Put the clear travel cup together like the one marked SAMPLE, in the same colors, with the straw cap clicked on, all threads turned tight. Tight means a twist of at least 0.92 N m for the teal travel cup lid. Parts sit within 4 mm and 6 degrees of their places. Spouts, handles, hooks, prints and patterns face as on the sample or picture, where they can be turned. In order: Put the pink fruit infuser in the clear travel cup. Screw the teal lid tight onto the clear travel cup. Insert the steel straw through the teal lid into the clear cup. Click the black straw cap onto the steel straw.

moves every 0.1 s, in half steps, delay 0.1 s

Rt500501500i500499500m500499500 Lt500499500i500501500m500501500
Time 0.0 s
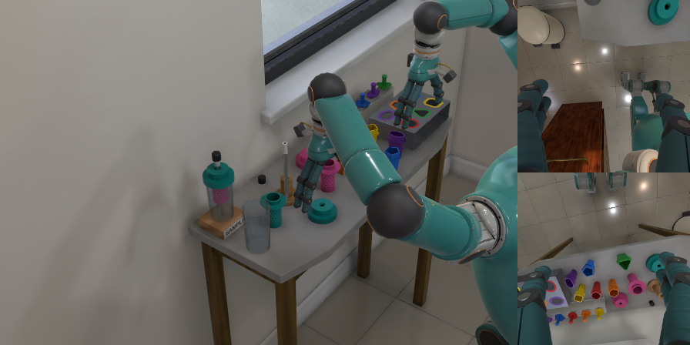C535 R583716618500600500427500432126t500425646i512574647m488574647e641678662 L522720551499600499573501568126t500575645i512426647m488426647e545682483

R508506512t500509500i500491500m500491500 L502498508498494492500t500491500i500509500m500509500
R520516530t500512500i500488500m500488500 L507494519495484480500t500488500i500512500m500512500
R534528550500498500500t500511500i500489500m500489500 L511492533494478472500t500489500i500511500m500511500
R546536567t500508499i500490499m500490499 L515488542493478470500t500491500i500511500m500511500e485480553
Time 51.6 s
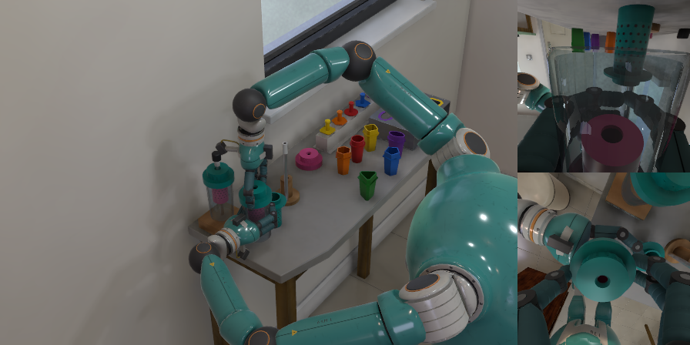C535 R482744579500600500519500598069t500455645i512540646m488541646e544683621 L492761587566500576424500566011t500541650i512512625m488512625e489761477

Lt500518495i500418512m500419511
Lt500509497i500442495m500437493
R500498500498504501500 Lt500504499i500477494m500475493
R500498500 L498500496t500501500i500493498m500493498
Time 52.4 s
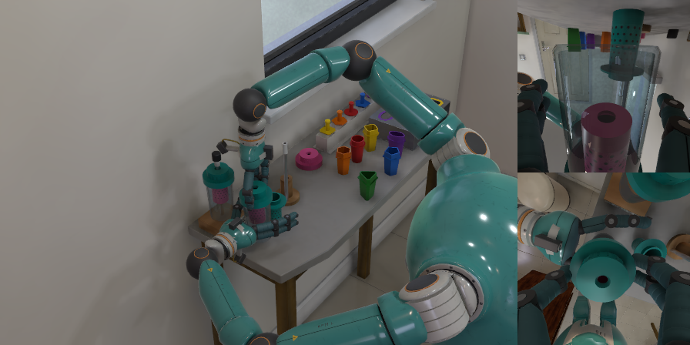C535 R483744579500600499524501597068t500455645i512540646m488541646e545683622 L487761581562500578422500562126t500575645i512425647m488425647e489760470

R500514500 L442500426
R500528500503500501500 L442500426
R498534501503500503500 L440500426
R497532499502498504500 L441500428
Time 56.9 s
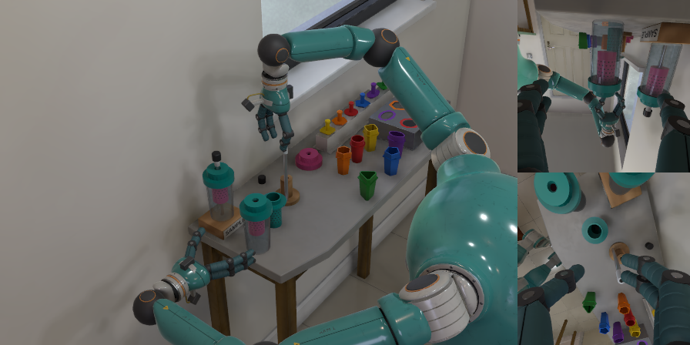C535 R498728611499600500443500582043t500469645i512529647m488529647e564687645 L464761553562500578422500562126t500576645i512426647m488426647e488756463

R519518542502462499500
R513512529499466498500
R507508515499480498500
hold
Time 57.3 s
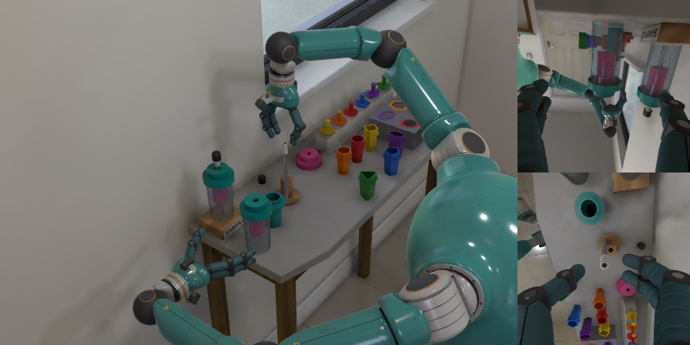C535 R501731619500600499424500565045t500469646i512530646m488530647e568691650 L464761553562500578422500562126t500576645i512426647m488426647e488756463

R500500500
hold
R500502500t500505500i500496500m500495500
R503512503i500495500m500494500
R506522504t500505500
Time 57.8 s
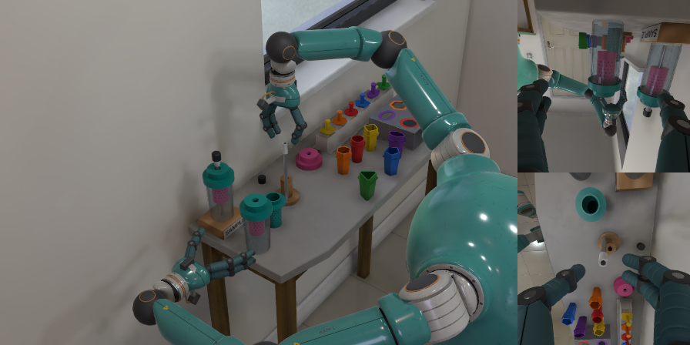C535 R501731620500600500423500564041t500471646i512529646m488529647e568691650 L464761553562500578422500562126t500576645i512426647m488426647e488756463

R506530504t500505500i500495500m500494500
R503534503t500505500i500495500m500494500e510506508
R503532501t500505500m500494500
R502524499t500505500i500495500m500494500
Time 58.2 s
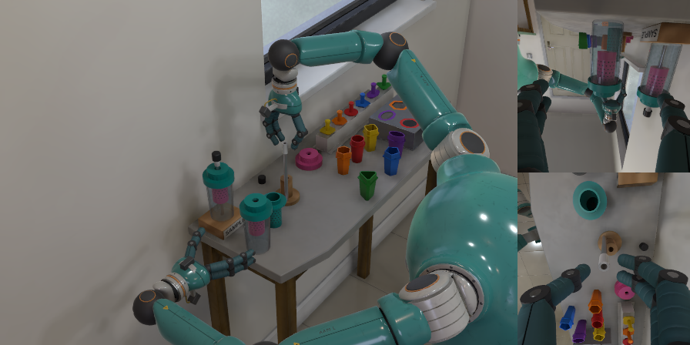C535 R502737621500600500423500564030t500476646i512524646m488523647e569693652 L464761553562500578422500562126t500576645i512426647m488426647e488756463

R500518500t500505500i500495500m500494500
R498514501t500505500m500494500
Rt500505500i500495500m500494500
R500502500t500505500i500495500m500494500
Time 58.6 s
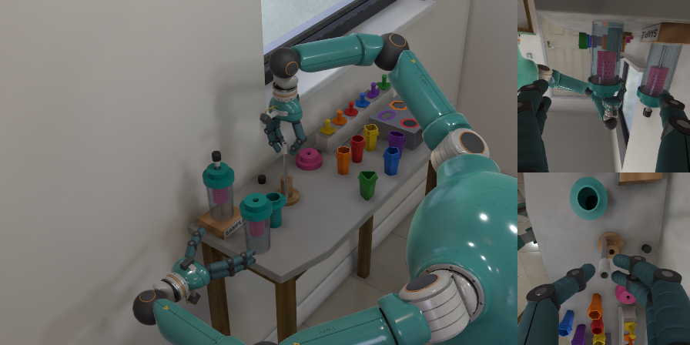C535 R503742620500600500423501564017t500482646i512518646m488515647e569694652 L464761553562500578422500562126t500576645i512426647m488426647e488756463

Rt500505500m500494500
Rt500505500i500495500m500494500
Rt500505500i500495500m500494500
Rt500503500i500498500m500495499
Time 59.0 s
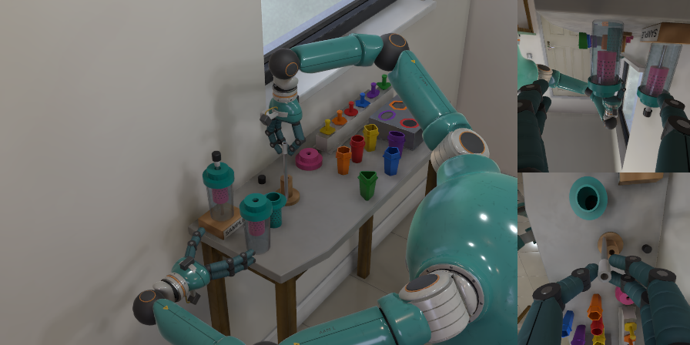C535 R503742620500600500423501564007t500487646i512514647m488509647e569694652 L464761553562500578422500562126t500576645i512426647m488426647e488756463

Rt500503499i500498499m500498499
Rt500506497i500495498m500497498
R500496500500498500500t500508496i500493497m500496498
R500478500500496500500m500496498
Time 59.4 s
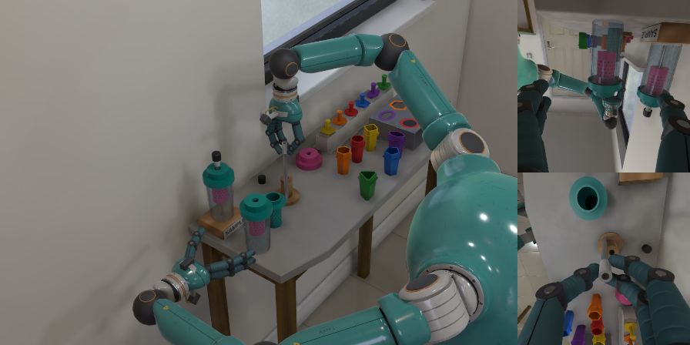C535 R503742620500600500423500564003t500489646i512514647m488505646e569694652 L464761553562500578422500562126t500576645i512426647m488426647e488756463

R498456496500494500500t500508497i500491497m500496498
R493442485500482500500
R487436473500470500500t500506497
R484434465500464500500i500490496
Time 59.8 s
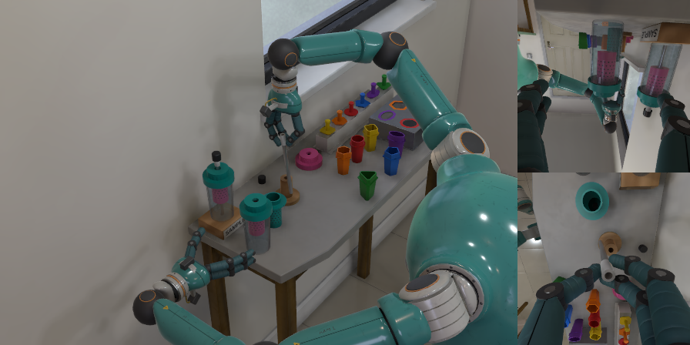C535 R502734619500600500419500559000t500491645i512514647m488502644e568692650 L464761553562500578422500562126t500576645i512426647m488426647e488756463

R482436462500464500500e472470462
R482436462500464500500
R482436462500464500500
R481440458500464500500
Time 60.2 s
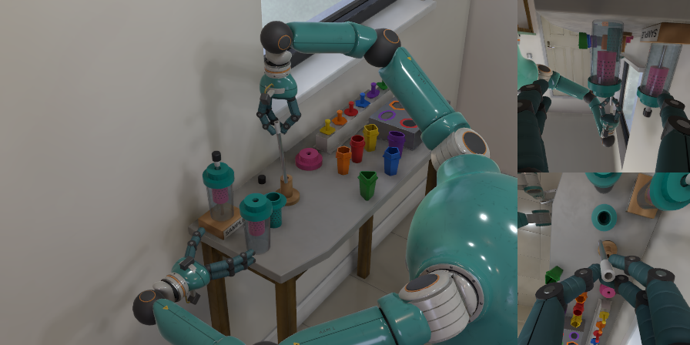C535 R498719611500600500406501535000t500491645i512514647m488501644e561686642 L464761553562500578422500562126t500576645i512426647m488426647e488756463

R477446455501464502500
R474454448501464502500
R471462443500464500500
R469472437500466500500e464482435
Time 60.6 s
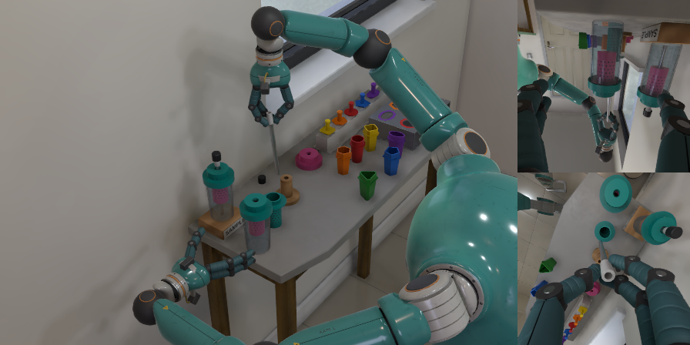C535 R493707601500600500400500508000t500491645i512514647m488501644e554681632 L464761553562500578422500562126t500576645i512426647m488426647e488756463

R468482435500466500500
R470492435500464500500
R470500439500464500500
R476504452501464502500
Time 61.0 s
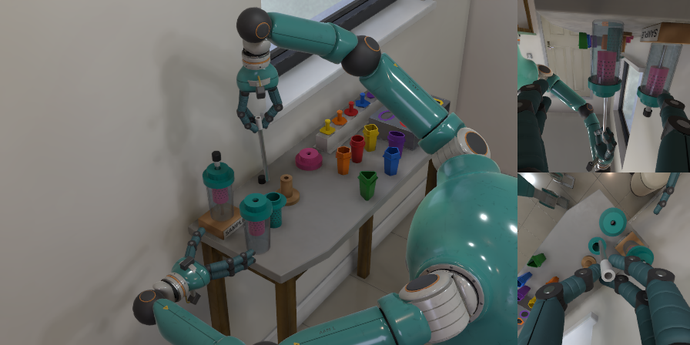C535 R487703587501600500402501481000t500491645i512514647m488501644e545679618 L464761553562500578422500562126t500576645i512426647m488426647e488756463

R483506464501468502500
R491504480500480500500
hold
hold
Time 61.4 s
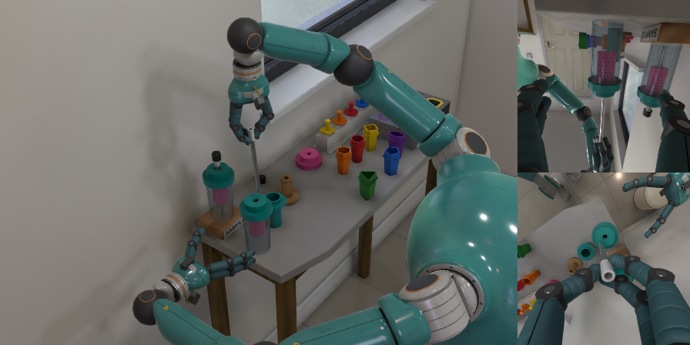C535 R482704579501600500408501460000t500491645i512514647m488501644e541680610 L464761553562500578422500562126t500576645i512426647m488426647e488756463

hold
hold
R500506504495500504500
R501512506490500507500
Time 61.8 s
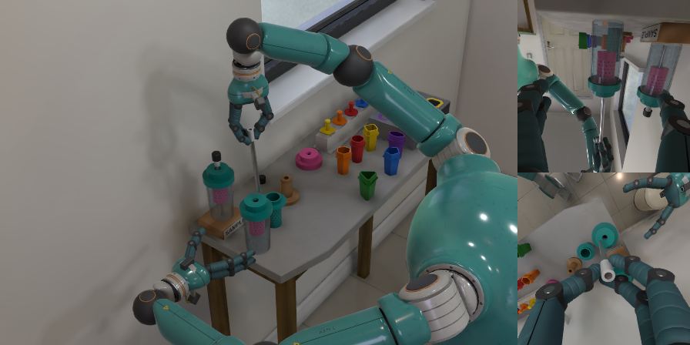C535 R482704579500600500408501460000t500491645i512514647m488501644e541680610 L464761553562500578422500562126t500576645i512426647m488426647e488756463

R501514506488500508500
R502514504488500508500
R501516502e513504527
R500518500t500506499i500489496
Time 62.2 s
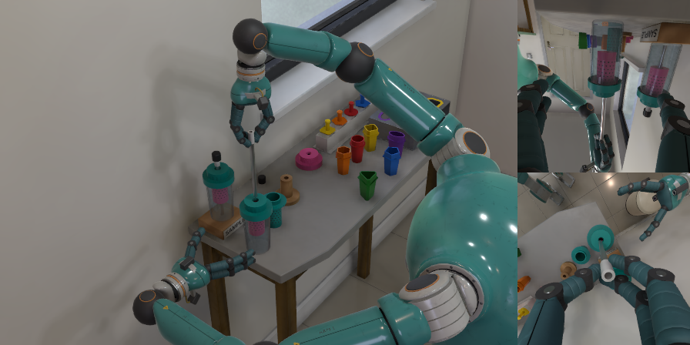C535 R483707580495600493409492460000t500491645i512514647m488501644e543682618 L464761553562500578422500562126t500576645i512426647m488426647e488756463

R500518500
R500518500
hold
R500504500
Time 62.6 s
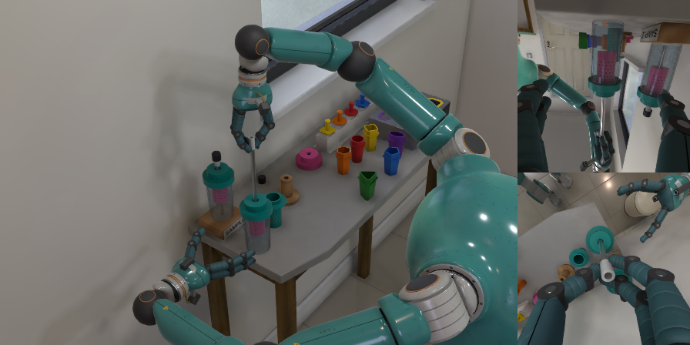C535 R483711580495600492409492460000t500491646i512514647m488501644e544683621 L464761553562500578422500562126t500576645i512426647m488426647e488756463

hold
hold
R500516500t500510495i500486494m500495498
R500536500t500514493i500483493m500493497
R498556501i500483492m500493497
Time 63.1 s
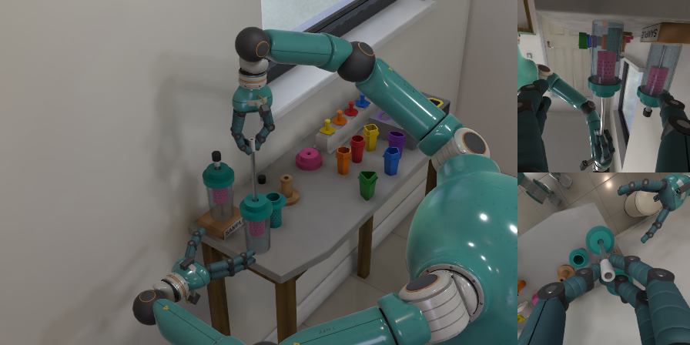C535 R483713580494600492409492460000t500491645i512514647m488500644e544685623 L464761553562500578422500562126t500576645i512426647m488426647e488756463

R498568501i500482492m500493497
R500568500
R500556500e503518521
R500532500
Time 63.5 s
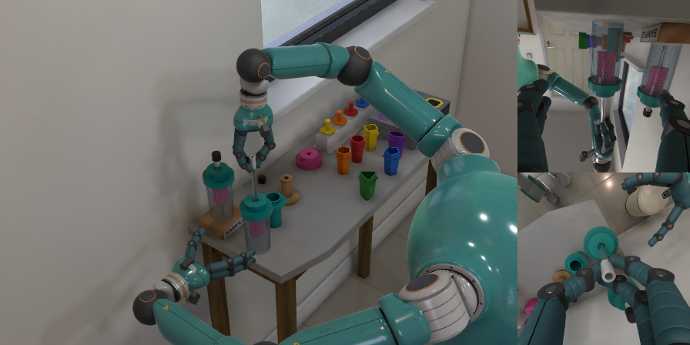C535 R483725580495600492409492460000t500492645i512513647m488499644e543690627 L464761553562500578422500562126t500576645i512426647m488426647e488756463

hold
R500502500
hold
hold
R499504498
